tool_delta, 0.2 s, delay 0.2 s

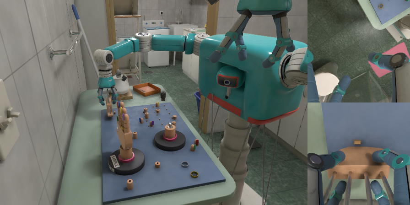R -232 435 997, 0 100 -1, -51 0 -86, 57, tips 0 -35 124, 35 0 124, 0 35 124, -35 0 123. L 185 94 404, 0 100 0, -41 0 91, 41, tips 0 28 123, 93 0 111, 0 -27 123, -94 0 111. Base. Camera 526, -1 41 91, 100 1 0

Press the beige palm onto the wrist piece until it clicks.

R500500508500500500482t500510500i490500500m500490500r508500500 L500500500500500500501t500500500i503500497m500499500r497500497 B500500500
